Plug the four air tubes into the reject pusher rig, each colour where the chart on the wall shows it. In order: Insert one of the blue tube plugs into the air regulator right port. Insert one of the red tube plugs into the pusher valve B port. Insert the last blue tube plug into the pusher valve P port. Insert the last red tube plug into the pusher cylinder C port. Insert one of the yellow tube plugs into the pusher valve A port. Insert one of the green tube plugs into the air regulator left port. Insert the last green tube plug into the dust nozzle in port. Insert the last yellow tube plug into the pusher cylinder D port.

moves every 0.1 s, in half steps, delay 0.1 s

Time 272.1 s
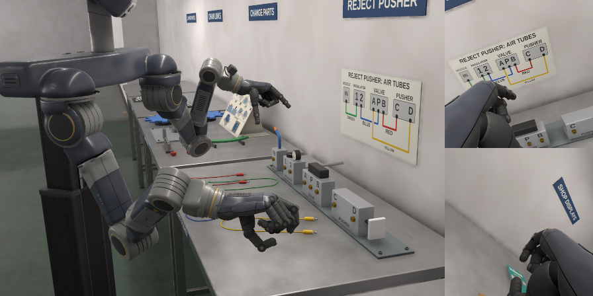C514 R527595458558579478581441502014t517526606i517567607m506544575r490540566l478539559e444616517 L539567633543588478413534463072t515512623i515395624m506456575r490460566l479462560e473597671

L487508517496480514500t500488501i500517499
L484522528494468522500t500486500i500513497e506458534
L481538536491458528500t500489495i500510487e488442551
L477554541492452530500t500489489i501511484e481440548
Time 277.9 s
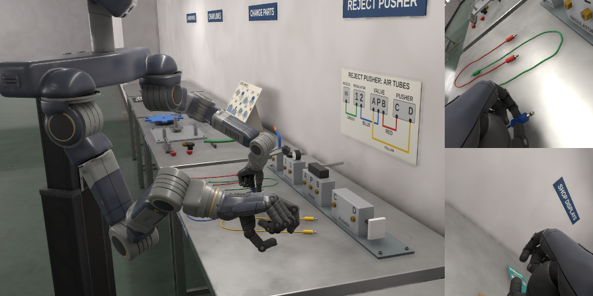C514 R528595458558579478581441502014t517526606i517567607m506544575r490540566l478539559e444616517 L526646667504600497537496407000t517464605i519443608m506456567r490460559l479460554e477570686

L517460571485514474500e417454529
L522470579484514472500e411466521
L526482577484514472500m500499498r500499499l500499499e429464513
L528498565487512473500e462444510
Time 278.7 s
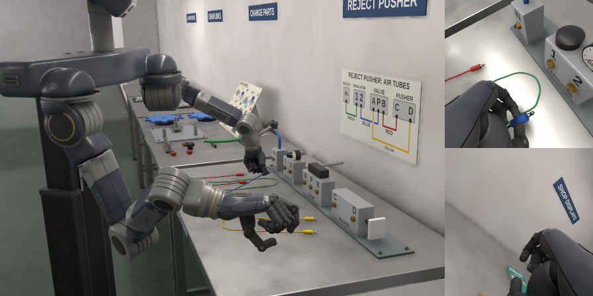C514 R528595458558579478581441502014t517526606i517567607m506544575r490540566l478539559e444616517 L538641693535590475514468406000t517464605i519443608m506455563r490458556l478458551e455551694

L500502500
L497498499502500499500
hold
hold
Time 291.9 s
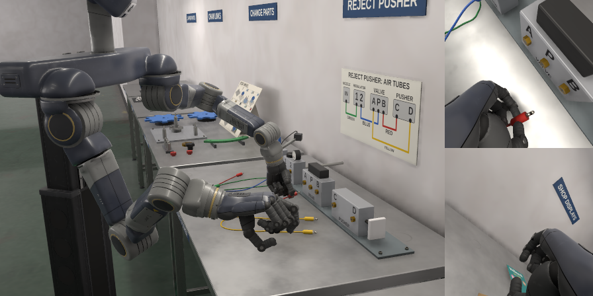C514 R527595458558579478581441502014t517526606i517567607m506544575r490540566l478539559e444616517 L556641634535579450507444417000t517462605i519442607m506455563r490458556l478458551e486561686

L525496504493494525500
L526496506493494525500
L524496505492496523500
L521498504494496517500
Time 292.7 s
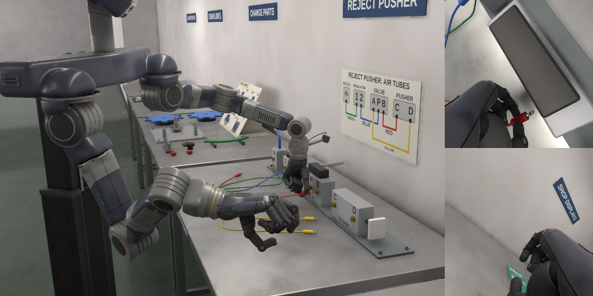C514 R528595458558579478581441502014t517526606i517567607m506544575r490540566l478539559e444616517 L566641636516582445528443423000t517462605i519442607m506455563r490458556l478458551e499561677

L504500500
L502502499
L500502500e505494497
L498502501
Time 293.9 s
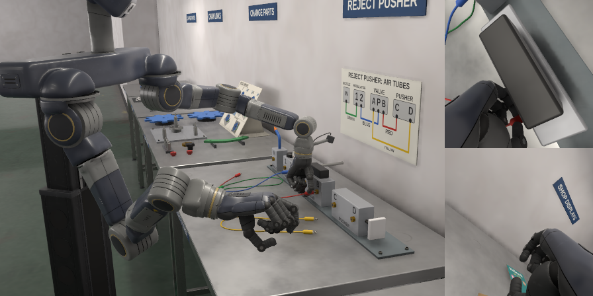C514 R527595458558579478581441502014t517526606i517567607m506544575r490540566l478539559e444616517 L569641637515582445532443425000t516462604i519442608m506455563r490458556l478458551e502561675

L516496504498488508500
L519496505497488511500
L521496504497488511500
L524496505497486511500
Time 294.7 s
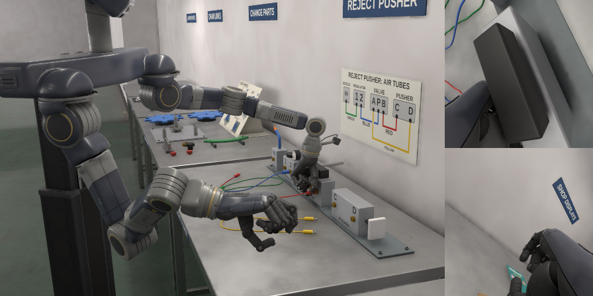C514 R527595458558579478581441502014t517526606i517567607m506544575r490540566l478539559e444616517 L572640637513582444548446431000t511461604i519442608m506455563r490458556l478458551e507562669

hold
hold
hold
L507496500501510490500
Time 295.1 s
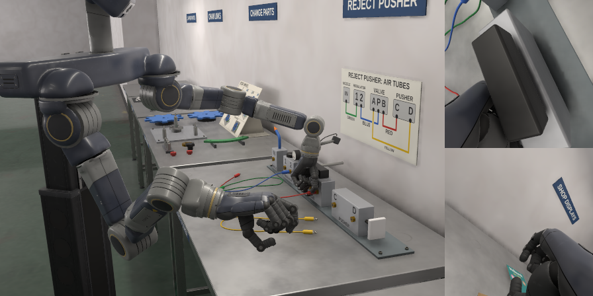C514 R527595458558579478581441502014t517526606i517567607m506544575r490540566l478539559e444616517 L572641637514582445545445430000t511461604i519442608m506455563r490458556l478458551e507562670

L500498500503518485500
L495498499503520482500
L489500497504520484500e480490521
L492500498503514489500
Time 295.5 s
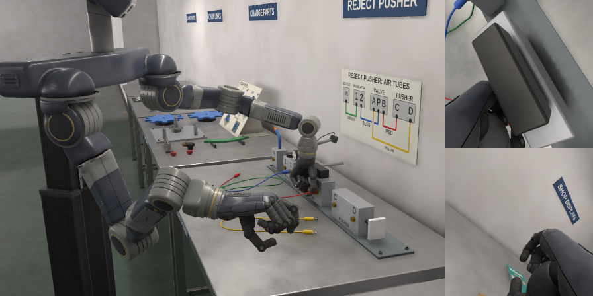C514 R528595458558579478581441502014t517526606i517567607m506544575r490540566l478539559e444616517 L572641637516582445533443425000t514462604i519442608m506455563r490458556l478458551e503562673

L494498497
hold
hold
L496498498t502488493i502514492
Lt499500500i500501500
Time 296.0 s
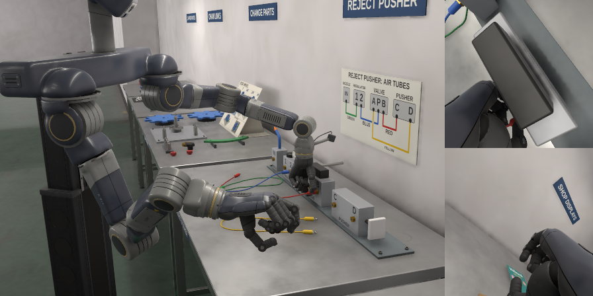C514 R528595458558579478581441502014t517526606i517567607m506544575r490540566l478539559e444616517 L571641637517582445525442423000t516462604i519442608m506455563r490458556l478458551e501560675

L498498497499500498500t500501500i499499500
L496498498t500502500i499498500
L493494500t500503500i499497499
L488488503t500506500i499495499m500501503r500501502l500501501
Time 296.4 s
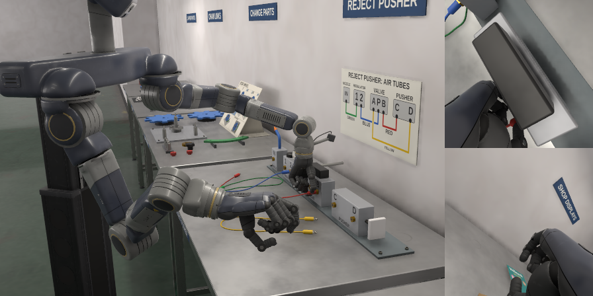C514 R527595458558579478581441502014t517526606i517567607m506544575r490540566l478539559e444616517 L571641637517581444525442423002t516464605i519440608m506455563r490458556l478458551e501561676

L481478506502500499500t501506501i499495499m500501507r500503503l501503503
L474470510507500496500i499497500m500501508r500501506l500501504
L461462509523500484500m500500506r500501504l500501503
L445456504540500470500t501500501i500501500m500500505r500501503l500500502
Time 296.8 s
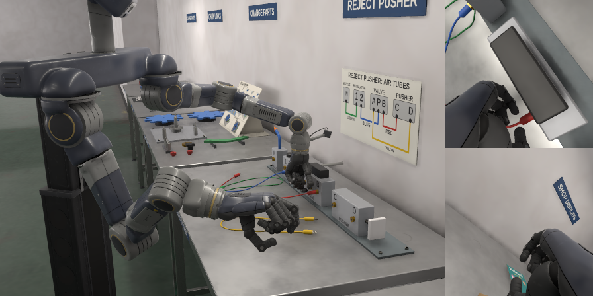C514 R528595458558579478581441502014t517526606i517567607m506544575r490540566l478539559e444616517 L567636639519583448523445420011t516471606i518434608m506457570r490460561l478460554e496556680

L432460498553502467500r500500502l500500503e491440512
Re506502499 L423470491558506472500r500500502e514466492
L419486487557512486500m500500501r500500502l500500503e523516484
L419502487552516502500r500500502e527556478
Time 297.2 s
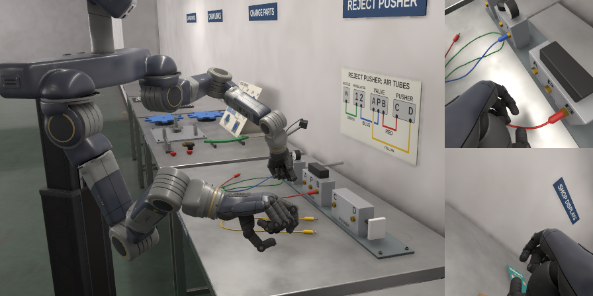C514 R527595458558579478581441502014t517526606i517567607m506544575r490540566l478539559e444616517 L552628640538591482510477403010t517471606i518435608m506457574r490460563l478460557e496550681

L426526492537520525500r500499502l501501502e522556478
L435546496521520541500t500501500
L454554496509516543500
L471556498501510538500
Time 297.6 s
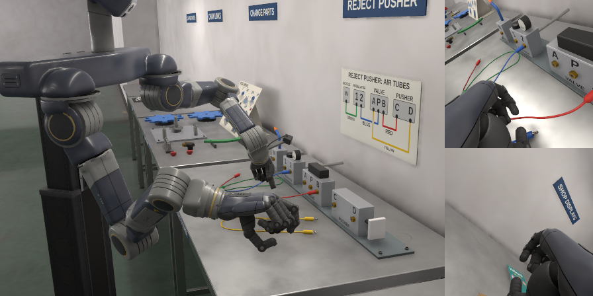C514 R528595458558579478581441502014t517526606i517567607m506544575r490540566l478539559e444616517 L538634640521598501498501400010t517471607i518435608m506457574r490460566l479461560e499557677

L486550499497506527500
L493540500496502514500
L495522499
hold
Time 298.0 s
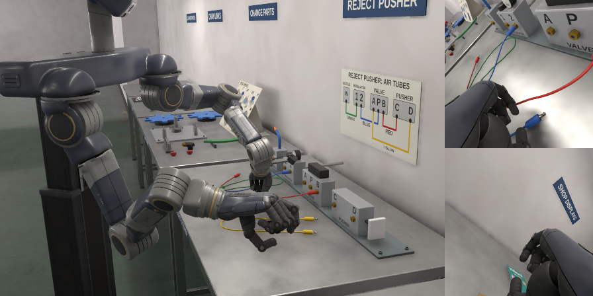C514 R528595458558579478581441502014t517526606i517567607m506544575r490540566l478539559e444616517 L533645639500600499493499400011t517471607i518435608m506457574r490460566l479461560e501562675

hold
L504508502
L510520506503498501500e510508490
L509526504e513510486
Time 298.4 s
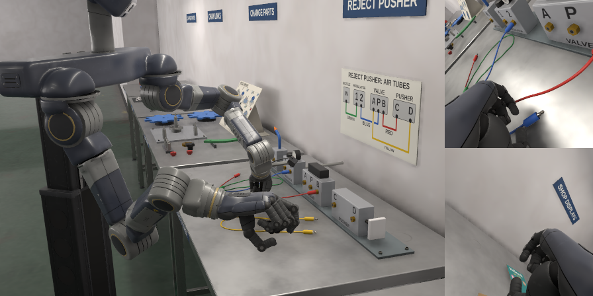C514 R527595458558579478581441502014t517526606i517567607m506544575r490540566l478539559e444616517 L533647640500600499493499400011t517471607i518435608m506457574r490460566l479461560e501563675

L505526501500496500500e507512489
L500520500
L497514499
hold
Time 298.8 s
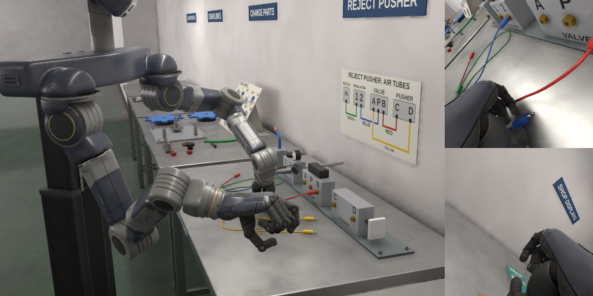C514 R528595458558579478581441502014t517526606i517567607m506544575r490540566l478539559e444616517 L535653640500600500496500400011t517471607i518435608m506457574r490460566l479461560e502566673

hold
hold
Li499499501
Lt501499500i500500501
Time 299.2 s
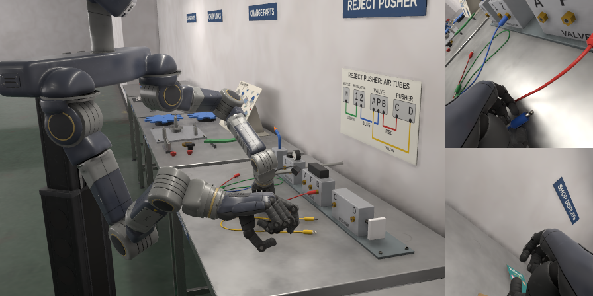C514 R527595458558579478581441502014t517526606i517567607m506544575r490540566l478539559e444616517 L535653640500600500495500400010t517471606i518435607m506457574r490460566l479461560e502566672

Lt500495500i500504501
hold
L497502499t500496500i500504500
Li500505500
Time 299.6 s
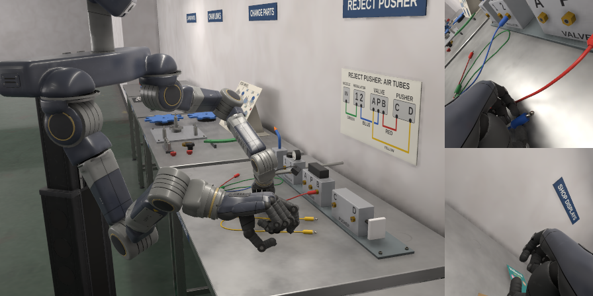C514 R527595458558579478581441502014t517526606i517567607m506544575r490540566l478539559e444616517 L535653640500600500496500400006t517468606i518438607m506457574r490460566l479461560e502566672

Lt500498500
Li500504501
Lt501495497i501505497l500500499
Lt502485491i503515491m500500497r500500497l500500498
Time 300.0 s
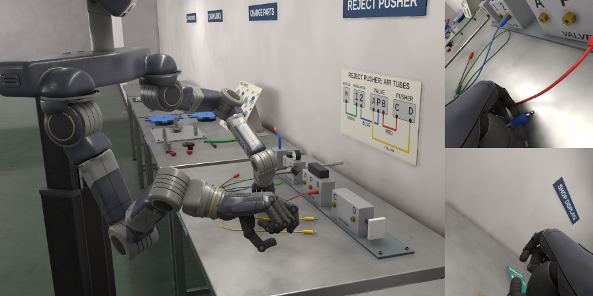C514 R527595458558579478581441502014t517526606i517567607m506544575r490540566l478539559e444616517 L535653641500600501496501400002t517466607i518441608m506457574r490460566l479461560e502566672

Lt503476484i505522484l501500497
Lt503476484i505523484m500500497r500500497
Lm500500497r500500497l501499497
Lm500500497
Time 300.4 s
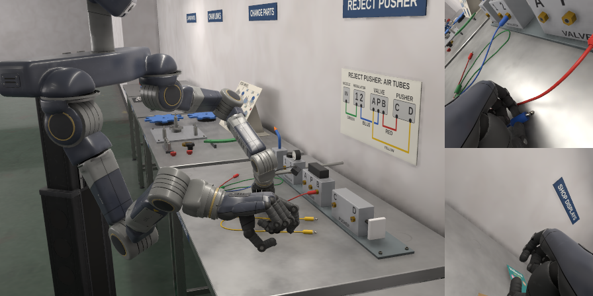C514 R527595458558579478581441502014t517526606i517567607m506544575r490540566l478539559e444616517 L535653640500600501496501400000t517463604i519443607m506457571r491460563l479461557e502566672

Lt504477485m500500497r500500497l500500498
Li505524483m500500497r499500497l500500498
hold
L499498498m500500497r500499497l500499498
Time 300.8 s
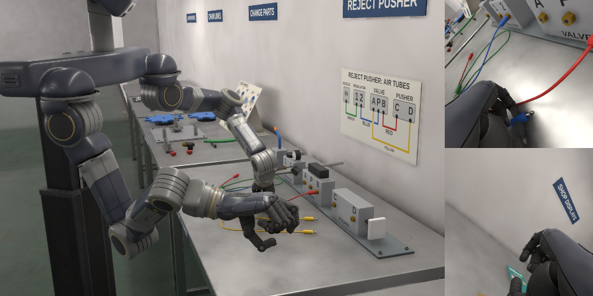C514 R527595458558579478581441502014t517526606i517567607m506544575r490540566l478539559e444616517 L535653640500600501495501400000t517463605i519442607m507457567r490460560l479461554e502566672

L500484500496500498500
L505468504491498492500
L513456511479492484500t504476484m500499498r499499499l500499499
L522456515468488477500
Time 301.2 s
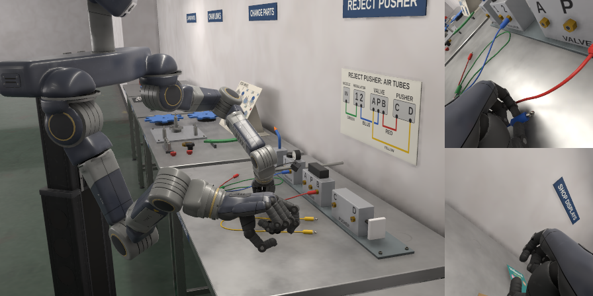C514 R528595458557579478581441502014t517526606i517567607m506544575r490540566l478539559e444616517 L536649641504600495497495400000t517463605i519443608m507457564r490459557l479460552e497563678

L533460521458486471500e417480557
L536468523453486470500i506525481m500499499r500498499l500499499e405488552
L535480521456486472500
L532492516462488478500
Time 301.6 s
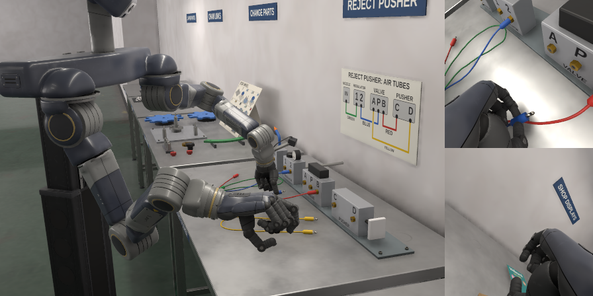C514 R527595458558579478581441502014t517526606i517567607m506544575r490540566l478539559e444616517 L544641644524592469503468405000t517463605i519442608m507455563r490458556l478459551e483560687

L525502511471492482500
L514506508481496488500
L504504502492498493500
hold
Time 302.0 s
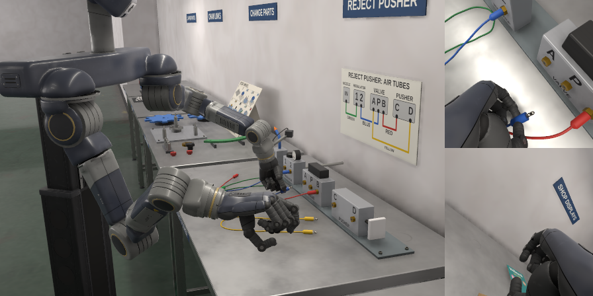C514 R528595458558579478581441502014t517526606i517567607m506544575r490540566l478539559e444616517 L550641646538578451503446416000t516463605i518442608m507455562r490457556l478458551e470565690

hold
hold
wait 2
L496500498
hold
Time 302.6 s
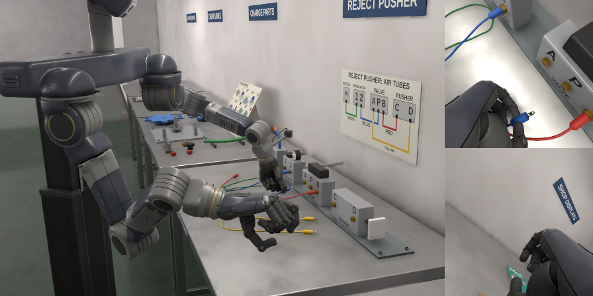C514 R528595458558579478581441502014t517526606i517567607m506544575r490540566l478539559e444616517 L550641646539578451503446416000t516463605i518442608m507455562r490457556l478458551e469566690

hold
L508498502498498508500
L518496503495496515500
L524496505493496520500
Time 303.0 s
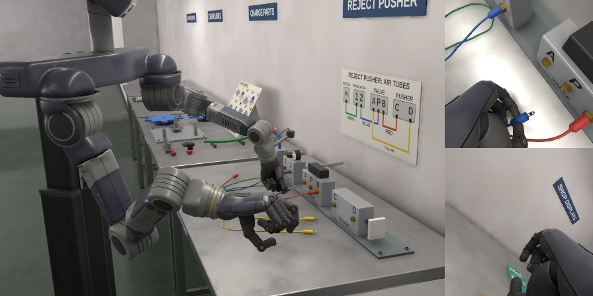C514 R527595458558579478581441502014t517526606i517567607m506544575r490540566l478539559e444616517 L552641646535579450507444417000t516463605i518442608m507455562r490457556l478458551e473565689

L525496507493494525500
L526494506492492526500e556490482
L526496506492494526500e555490480
L525496504494494522500e552494477
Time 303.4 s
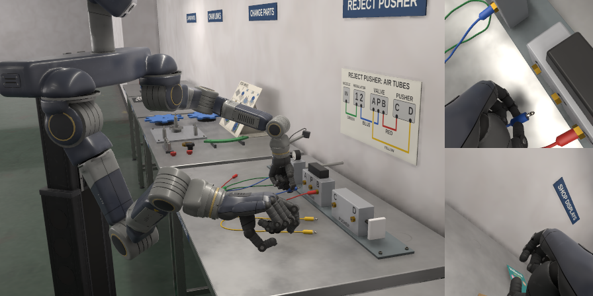C514 R528595458558579478581441502014t517526606i517567607m506544575r490540566l478539559e444616517 L558641648522582446522442421000t516463605i518442608m507455562r490457556l478458551e485563685

L524496505496496516500
L519496505498498508500
L515498503499498503500
L513498502
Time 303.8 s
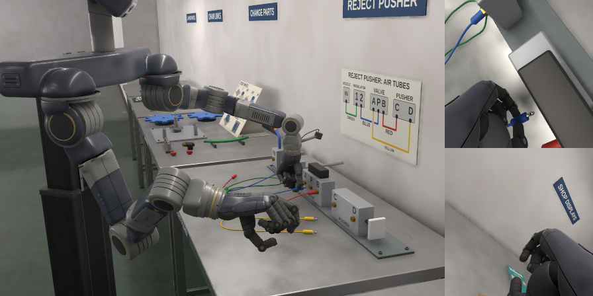C514 R528595458558579478581441502014t517526606i517567607m506544575r490540566l478539559e444616517 L562641649516582445529443423000t516463605i518442608m507455562r490457556l478458551e490563682

L511498503
L505500501
L500502500
L497504499
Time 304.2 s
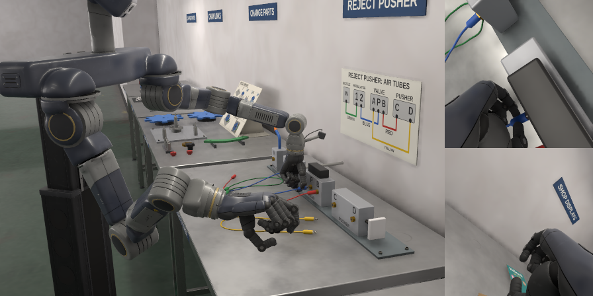C514 R528595458558579478581441502014t517526606i517567607m506544575r490540566l478539559e444616517 L565641649516582445529443423000t516463605i518442608m507455562r490457556l478458551e492563681

L500502500
L503498501
L504494500501498502500
L505494501500496504500
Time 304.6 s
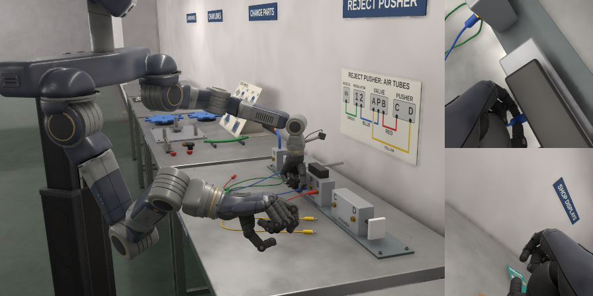C514 R527595458558579478581441502014t517526606i517567607m506544575r490540566l478539559e444616517 L565641649517582445529443423000t516462605i518442608m507455562r490457556l478458551e493564681

L507496500499494505500
L506496499
hold
hold
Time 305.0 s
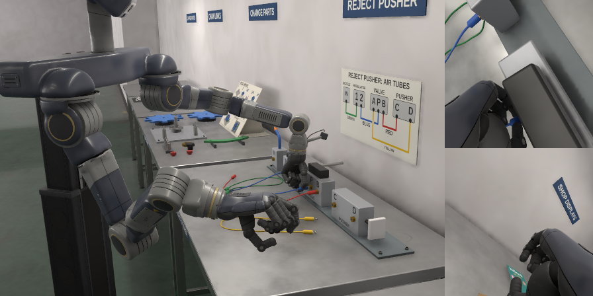C514 R527595458558579478581441502014t517526606i517567607m506544575r490540566l478539559e444616517 L566641650516582445534443425000t515462605i518442608m507455562r490457556l478458551e495563679

L510496501498494504500
L515496503498490508500
L518496503497488511500
L521496504497486511500
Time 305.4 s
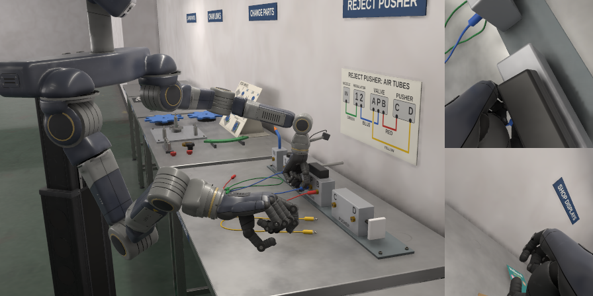C514 R527595458558579478581441502014t517526606i517567607m506544575r490540566l478539559e444616517 L567641650514582445540444427000t514462605i518442608m507455562r490457556l478458551e497564678

L524496505497486511500
L526496506498488508500
L518496503500500500500
L515496503503510489500
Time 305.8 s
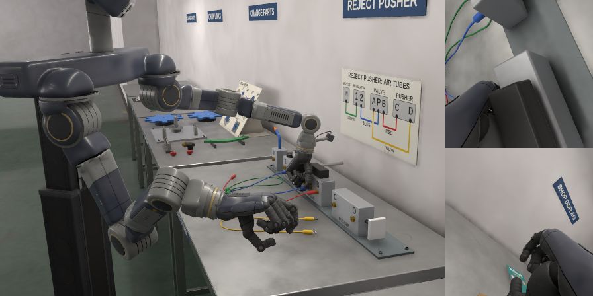C514 R527595458558579478581441502014t517526606i517567607m506544575r490540566l478539559e444616517 L569641650513582445551447432000t511461604i518442608m507455562r490457556l478458551e502564673

hold
hold
hold
L508498502501510490500e492490509
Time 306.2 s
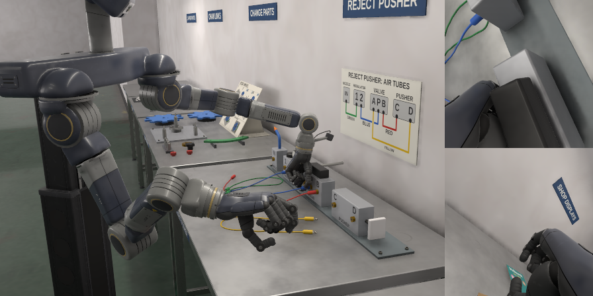C514 R527595458558579478581441502014t517526606i517567607m506544575r490540566l478539559e444616517 L569641650514582445546446430000t511461604i518442608m507455562r490457556l478458551e501564674

L501500502503518482500
L495500499505520481500
L490500499504520484500
L492500498
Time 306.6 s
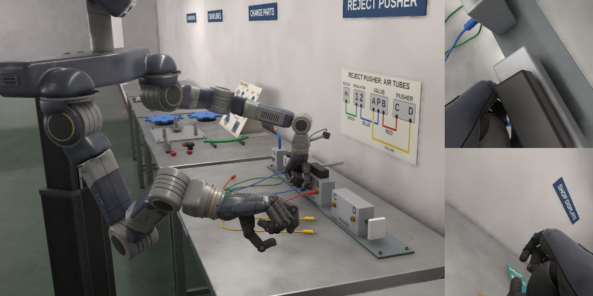C514 R528595458558579478581441502014t517526606i517567607m506544575r490540566l478539559e444616517 L568641650517582445529443423000t515462605i518442608m507455562r490457556l478458551e495563679

hold
L495500499500502500500
hold
Lt504482489i505520487
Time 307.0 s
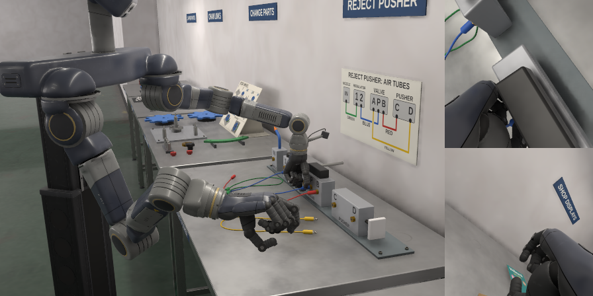C514 R528595458558579478581441502014t517526606i517567607m506544575r490540566l478539559e444616517 L568641650516582445527443423000t515462605i518442608m507455562r490457556l478458551e495563680

L496498498t501493497i501508497
L499498498t500501500i500499500
Lt500502500i500498500
L496498498500498500500t501503499i500497499
L493494500t500504501i499497499
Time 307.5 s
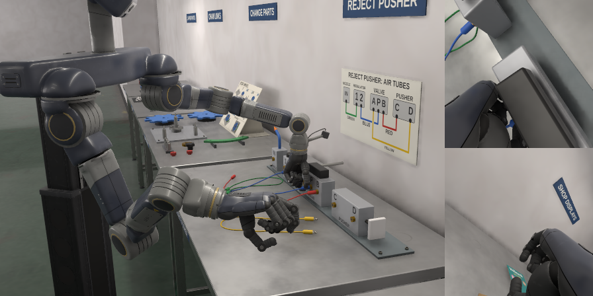C514 R527595459558579478581441502014t517526606i517567607m506544575r490540566l478539559e444616517 L568641650516582445527443423002t515465605i518440609m507455562r490457556l478458551e495563680

L488488503500500500500t501507502i499494499m500501505r500502504l500502504
L482480508t502505501m500502507r500501503l500501503
L475474512505498497500i500498500m500501508r500502506l501502506
L463466516519488494500m500500506r500501503l501500503
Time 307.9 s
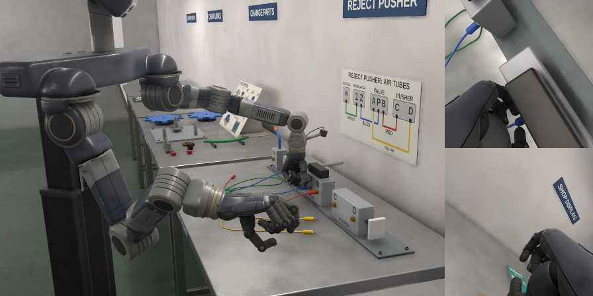C514 R528595458557579478581441502014t517526606i517567607m506544575r490540566l478539559e444616517 L566639651516582445528443423011t516471607i517435608m507456566r490458559l478459553e493562681

L453462522536476491500m500500505l500500503e477456520
L444464532543466487500r500500502l500500502e482448517
Re502500499 L441468541543462487500
L435474551540462489500r500500502
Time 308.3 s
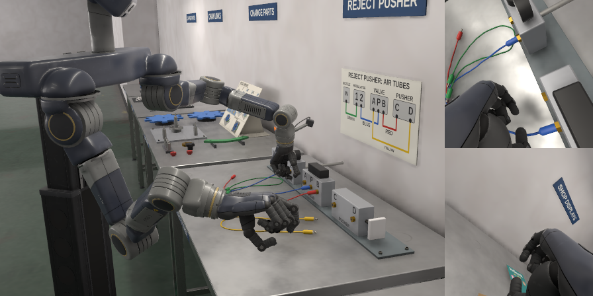C514 R527595458558579478581441502014t517526606i517567607m506544575r490540566l478539559e444617517 L557631658530590469537459417011t517472606i518435608m507457573r490459562l478460557e487553686

L432478562535464489500r500500502l501500501e463496516
L429486573527466491500r500500502e434552522
L428490580521466493500e411586519
L425494587514466497500r500501501l500501501e415560512
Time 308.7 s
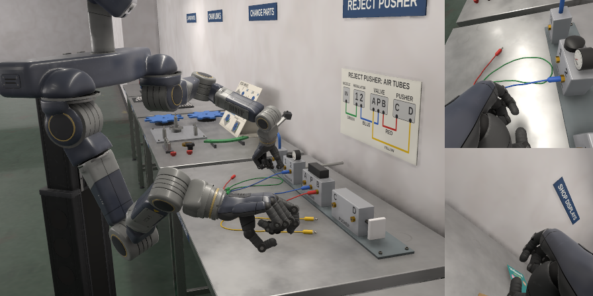C514 R528595458558579478581441502014t517526606i517567607m506544575r490540566l478539559e444616517 L541627675542591507560478423011t517472606i518435608m507457574r490459565l479460559e472559691

L424500592508470502500r500501501e425514511
L426506593502472508500e434492510
L429510594495474512500e446488506
L434518593488476519500e467462507
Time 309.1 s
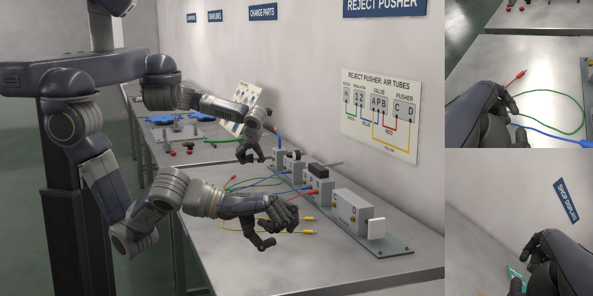C514 R527595458558579478581441502014t517526606i517567607m506544575r490540566l478539559e444616517 L526627694537591520575483436011t517472606i518435608m507457574r490460566l478461560e459560693

L435526592483476523500e492448507
L442532584480478525500e511472503
L451540572476480527500
L466544554478484526500
